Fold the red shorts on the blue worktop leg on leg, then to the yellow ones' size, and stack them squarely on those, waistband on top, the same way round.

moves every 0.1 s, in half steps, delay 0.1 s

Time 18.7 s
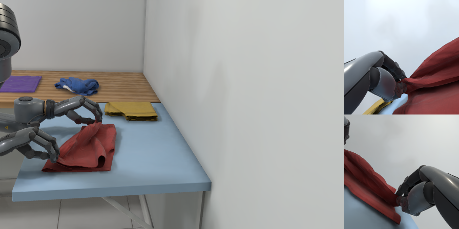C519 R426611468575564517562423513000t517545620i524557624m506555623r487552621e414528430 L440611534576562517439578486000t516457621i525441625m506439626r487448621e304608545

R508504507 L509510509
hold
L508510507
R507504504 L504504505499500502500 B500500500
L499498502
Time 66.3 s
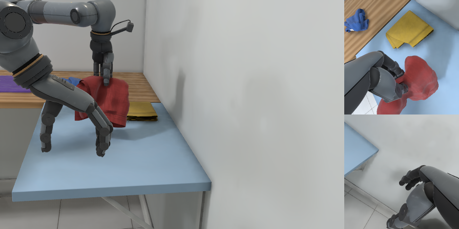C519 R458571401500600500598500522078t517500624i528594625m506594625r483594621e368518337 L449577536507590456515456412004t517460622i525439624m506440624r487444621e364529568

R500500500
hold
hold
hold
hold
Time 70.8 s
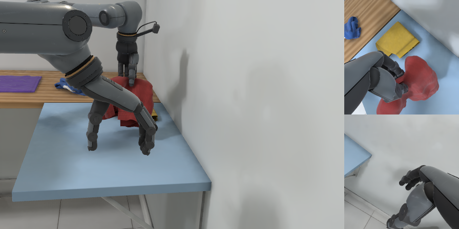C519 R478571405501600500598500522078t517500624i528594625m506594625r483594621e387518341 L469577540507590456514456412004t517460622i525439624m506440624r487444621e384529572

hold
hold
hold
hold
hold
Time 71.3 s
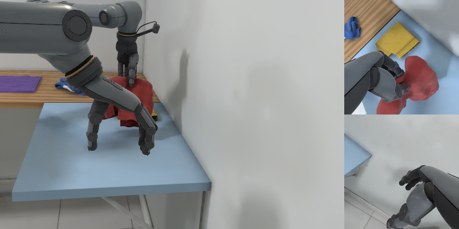C519 R478571405501600500598500522078t517500624i528594625m506594625r483594621e387518341 L469577540507590456514456412004t517460622i525439624m506440624r487444621e384529572

hold
hold
hold
hold
hold
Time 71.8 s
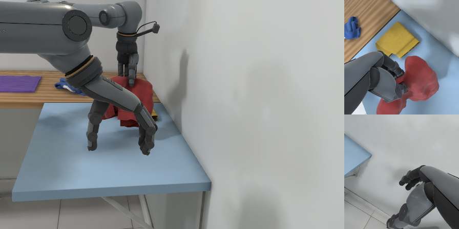C519 R478571405501600500598500522078t517500624i528594625m506594625r483594621e387518341 L469577540507590456514456412004t517460622i525439624m506440624r487444621e384529572

hold
hold
hold
L501500503
L502500505
L504502509
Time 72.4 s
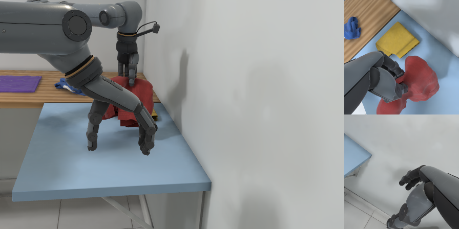C519 R478571405501600500598500522078t517500624i528594625m506594625r483594621e387518341 L469577541507590456514456412004t517460622i525439624m506440624r487444621e384529572

L504502514
L506502517
L508502523500498500500
L509506525
L509506530
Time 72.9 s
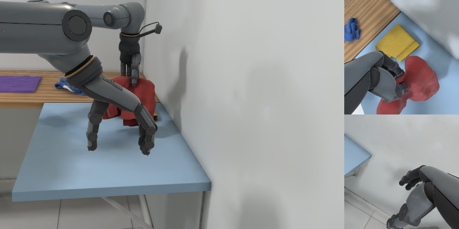C519 R478571405501600500598499522078t517500624i528594625m506594625r483594621e387518341 L470578545507590456515456412004t517460622i525439624m506440624r487444621e384530572

L509506533
L509508537
L506510538501498498500
L505510537
L500508537
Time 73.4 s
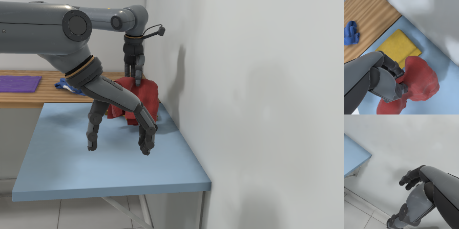C519 R478571405501600500598500522078t517500624i528594625m506594625r483594621e387518341 L473580554508590457516456412004t517460622i525439624m506440624r487444621e384531573

L499508538
L499508538
L497510537
L496512539
L496510539
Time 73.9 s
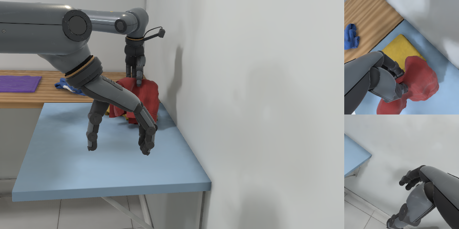C519 R478571405501600500598500522078t517500624i528594625m506594625r483594621e387518341 L472584565508590457516456412004t517460622i525439624m506440624r487444621e382533574

L493510537
L491510536
L492510539e490498506
L492510539e493498505
L491510536497500501500e488500505
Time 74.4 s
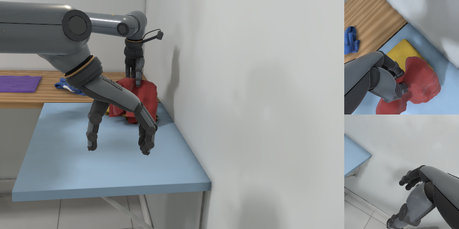C519 R478571405501600500598499522078t517500624i528594625m506594625r483594621e387518341 L471587576508590457516456412004t517460622i525439624m506440624r487444621e379534576

L491512536
L491512536497500498500
L491514536497500498500
L491516536
L492518535497500501500
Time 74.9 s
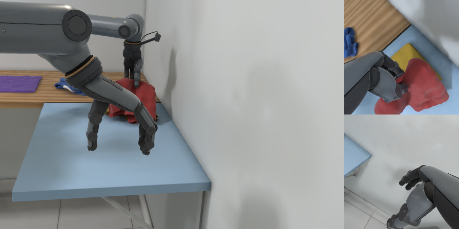C519 R478571405501600500598500522078t517500624i528594625m506594625r483594621e387518341 L469590584508589454516453413004t517460622i525439624m506440624r487444621e377535577

L493520533496500500500
L493522533496500500500
L493522533497500498500
L491524532497500498500
L491526532496500500500
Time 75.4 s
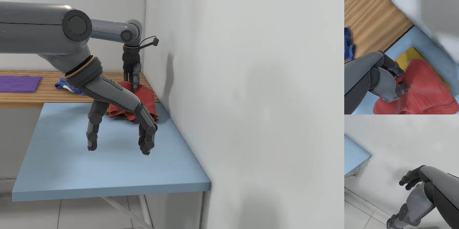C519 R478571405501600500598499522078t517500624i528594625m506594625r483594621e387518341 L467595593508587451515450415004t517460622i525439624m506440624r487444621e376537578

L492526530496500500500
L495524525497500498500
L495522525
L495520522498500499500
L495518518
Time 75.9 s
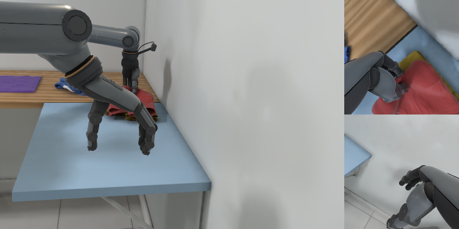C519 R478571405501600500598499522078t517500624i528594625m506594625r483594621e387518341 L465603601509585448515447416004t517460622i525439624m506440624r487444621e376540578

L498514512498500499500
L499510511
L498508508
L498506503
L499502502
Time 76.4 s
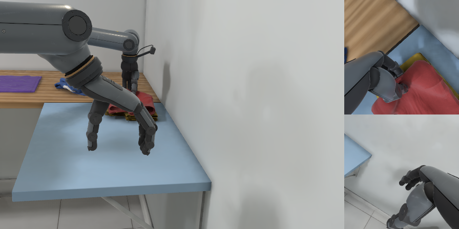C519 R478571405501600500598499522078t517500624i528594625m506594625r483594621e387518341 L464606604510584447514446417004t517460622i525440624m506440624r487444621e377542578

L499500502497500501500
hold
L500500500500500500500
hold
hold
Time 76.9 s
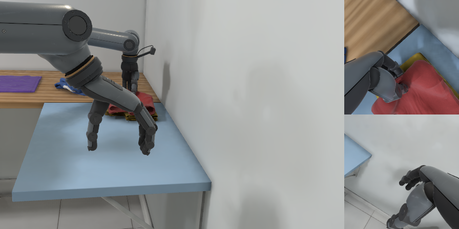C519 R478571405501600500598500522078t517500624i528594625m506594625r483594621e387518341 L464606605509584446515445417004t517460622i525440624m506440624r487444621e377543577

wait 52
L499500502
L498504503
L496508507
L495510509
L497510510
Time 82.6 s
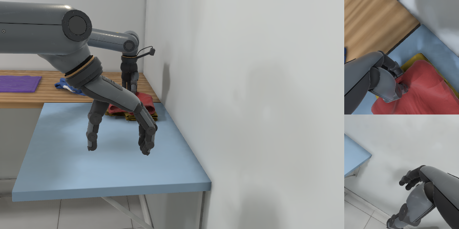C519 R478571405501600500598499522078t517500624i528594625m506594625r483594621e387518341 L464607606509584446515446417004t517460622i525440624m506440624r487444621e377543578

L497510510
L496510511
L495510509
L496508507
L497506505
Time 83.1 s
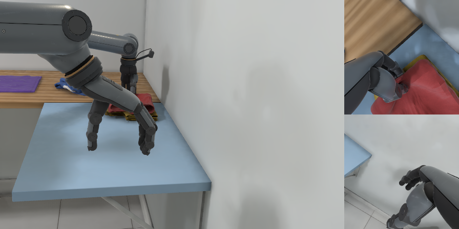C519 R478571405501600500598499522078t517500624i528594625m506594625r483594621e387518341 L463610608509584446515446417004t517460622i525440624m506440624r487444621e377544577

L498504503
hold
hold
L501498503500498500500
Lt503477489i499516494m500508497r500500499
L499496502t501496498i500505498m500501499r500495500
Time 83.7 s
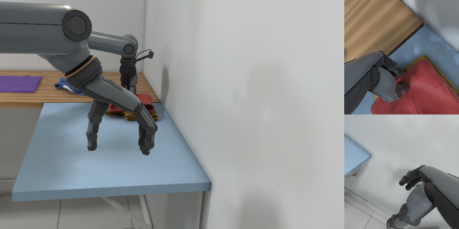C519 R478571405501600500598499522078t517500624i528594625m506594625r483594621e387518341 L462611609510584446515446417004t517460622i525440624m506440624r487444621e377545577

L499496502t500506501i500499500m500499500r499494500
L499494502t499513501i501493500m500493500r499490500
L500494500503500499500t499509502i500496501m500497501r500497500
L500496500t500513500i501492500m500493500r499494500e500490500
Re502500501 L499496502t500504500i500498500m500498500r500498500e503492499
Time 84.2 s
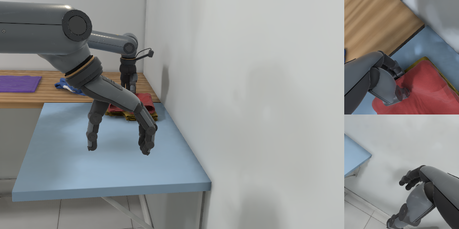C519 R478571405501600500598500522078t517500624i528594625m506594625r483594621e387518341 L462610609510584447515446417019t517471623i525435624m506435625r486435621e377544578

L500496504t500505500i501495500m500494500r499494500
L500494504t500501500i500498500m500497500r500497500
Lt500504500i501495500m500494500r499494500
L499496502502500501500t500501500i500498500m500498500r500498500
L499494506503500502500t500504500i500496500m500496500r500496500
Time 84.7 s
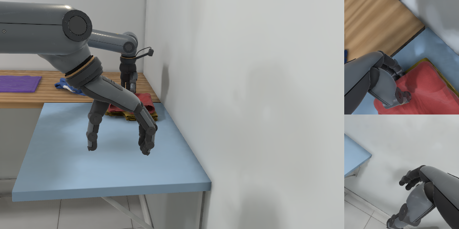C519 R478571405501600500598500522078t517500624i528594625m506594625r483594621e387518341 L462609610510585448515447417032t517477623i526429625m506429625r485429621e377543578

L498494508506500501500m500498500
L497494510506500501500t500504500i500496500m500497500r500496500
L496494511506500501500i500498500r500498500
L498494512506500501500t500503500i500497500m500497500r500497500
L498494512508500502500
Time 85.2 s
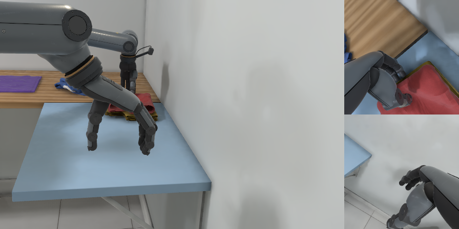C519 R478571405501600500598499522078t517500624i528594625m506594625r483594621e387518341 L462607612509587452516451414041t516482623i526424625m506424625r485424621e377542578

L499494511508500502500t500503500i500497500m500497500r500497500
L497494510506500501500
L497496505504500500500
hold
L500500500
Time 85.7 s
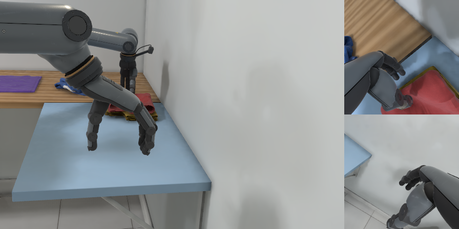C519 R478571405501600500598499522078t517500624i528594625m506594625r483594621e387518341 L461606615508590457517456412048t516485623i526421625m506421625r485421621e377542578

hold
hold
L500498500
L501494498
L503488499503500499500
L503482499504500500500
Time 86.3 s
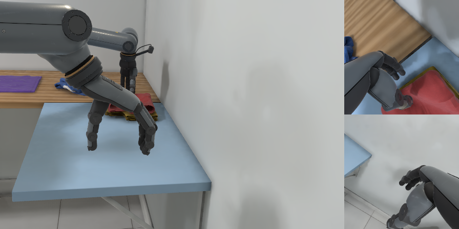C519 R478571405501600500598499522078t517500624i528594625m506594625r483594621e387518341 L461606615508590457516456412048t516485623i526421625m506421625r485421621e377542578

L504478497504500500500
L505476496504500500500
L507480492503500502500
L508486490503500502500
L510494485
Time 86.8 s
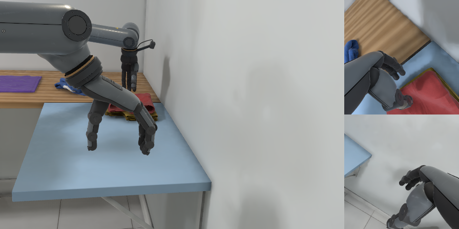C519 R478571405501600500598499522078t517500624i528594625m506594625r483594621e387518341 L462600614508592461517460410048t516485623i526421625m506421625r485421621e377540578

L513498480503500499500
L514500476
L515500474502500501500
L515500474
L511502476
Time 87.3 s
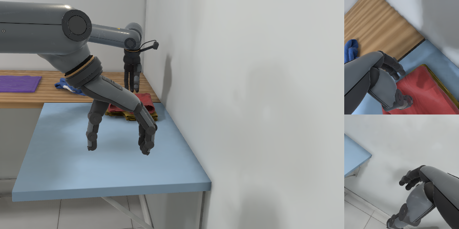C519 R478571405501600500598499522078t517500624i528594625m506594625r483594621e387518341 L466600608507593463517462409048t516485623i526421625m506421625r485421621e379540577

L510508483
L507518488
L506526490
L506528490e506506497
L506520485e506500497
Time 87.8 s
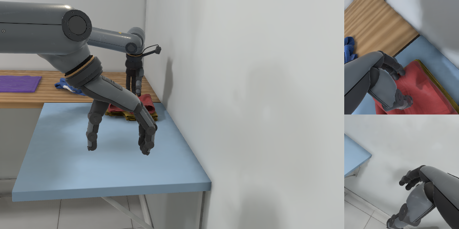C519 R478571405501600500598499522078t517500624i528594625m506594625r483594621e387518341 L468604604507593463517462409048t516485623i526421625m506421625r485421621e380541576

L505512482
L505506475
L506504473
L506504473i500501500
L506502473
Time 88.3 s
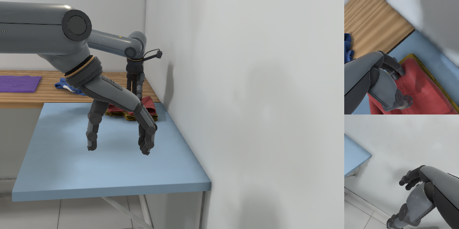C519 R478571405501600500598499522078t517500624i528594625m506594625r483594621e387518341 L470606598507593463517462409048t516485623i527421625m506421625r485421621e381541575

L505500475
L504500477
L504500481
L504500484
L503500490m500501499
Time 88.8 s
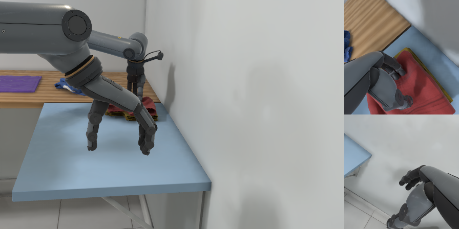C519 R478571405501600500598499522078t517500624i528594625m506594625r483594621e387518341 L471606592507593463517462409048t516485623i526421625m506421625r485421621e381541575

L501500494
hold
L501500498m500500501
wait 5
L498500503
L499500506
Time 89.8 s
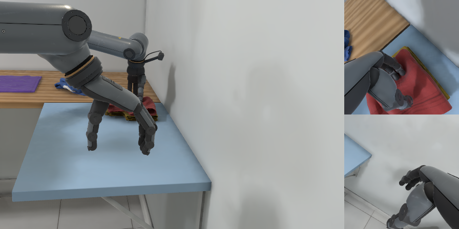C519 R478571405501600500598499522078t517500624i528594625m506594625r483594621e387518341 L472606591507593463517462409048t516485623i526421625m506421625r485421621e382542575

L498500508i500500501
L498500508
L498500508i500499500m500499500
L498498508
L497490505
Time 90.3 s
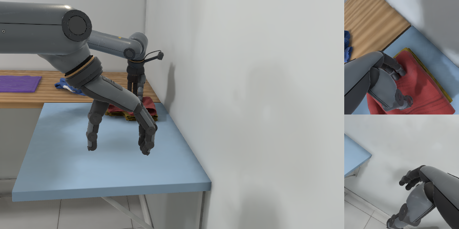C519 R478571405501600500598499522078t517500624i528594625m506594625r483594621e387518341 L471606593507593463517462409047t516485623i526421625m506422625r485421621e381542575

L497480501t500501500i500498500m500498500r500499500
L498474499i500499500
L499474502t500502500i500499500r500498500
L499474502i500499500
L499478502502500501500
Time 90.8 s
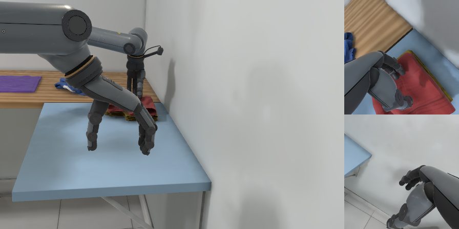C519 R478571405501600500598499522078t517500624i528594625m506594625r483594621e387518341 L471602594507593463517462409050t516486623i527420625m506420625r484420621e381540576

L500486500
hold
hold
hold
L497494496t501501500i500499500m500498500r500499500
L496484491501502498500t501502500i500498500m500497500r500498500
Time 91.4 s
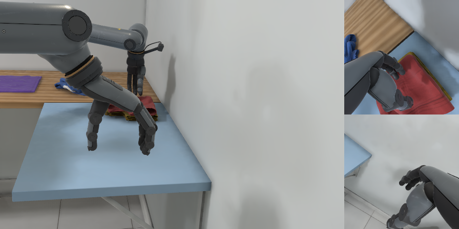C519 R478571405501600500598500522078t517500624i528594625m506594625r483594621e387518341 L471598594507593464517463409052t516487623i527419625m506419625r484419621e381539575

L494470483503504499500t500505500i500496500m500495500r500496500
L491460475504506500500t500502500i500498500m500498500r500498500
L487452465506506501500t500507500i501494500m500494500r499494500e488472505
L485450457505508503500t500502500i500498500m500498500r500498500
L485452453504508500500t500507500i501493500m500493500r499493500
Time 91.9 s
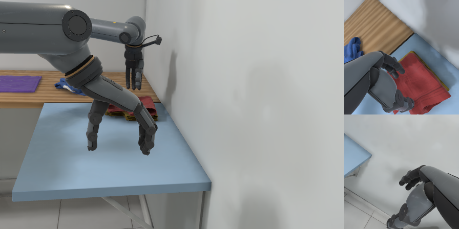C519 R478571405501600500598500522078t517500624i528594625m506594625r483594621e387518341 L469592590506594466514465407059t517491624i527416625m506415625r484416621e377535577

L484458450504508500500t500502500i500498500m500498500r500498500
L485462448503508502500t500507500i501493500m500493500r499493500
L484464446503508502500t500503500i500498500m500498500r500498500
L485464441503508502500t500508500i501493500m500493500r499493500
L485466441504508500500t500503500i500497500m500497500r500497499
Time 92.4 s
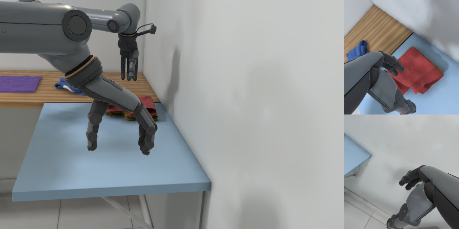C519 R478571405500600500598500522078t517500624i528594625m506594625r483594621e387518341 L465579575503595470507470405075t517499624i528407625m506407625r483407622e374530578

L485468437503510499500t500507500i501493500m500492500r499492499
L485470437502510501500t500503500i500497500m500497500r500497500
L485474432502508501500t500506499i501494499m500493499r499493500e507480492
L486476430502508501500i500497499m500497499r500497500e509482491
L484480427503508502500t500505499i500495499m500495500r500495500
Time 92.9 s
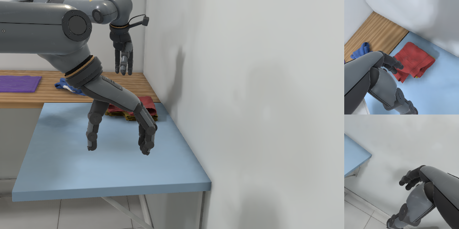C519 R478571405501600500598500522078t517500624i528594625m506594625r483594621e387518341 L461571558501596473499473404091t516507624i528400625m506400625r483399621e374526577

L484484427502508501500t500501500i500499500m500499500r500499500
L486488435502508501500t501503499i500497499m500497500r500497500
L490492444502506501500e513486489
L493496459500504500500m500497500r500498500e505480491
L494498474e504486493
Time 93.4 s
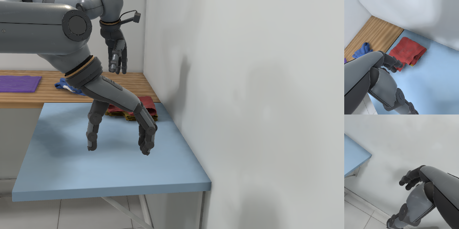C519 R478571405501600500598500522078t517500624i528594625m506594625r483594621e387518341 L457567541498597476493476403096t517511622i529395624m506395625r482394621e378523574

L497500489500502500500e502492497
hold
hold
L500500500
hold
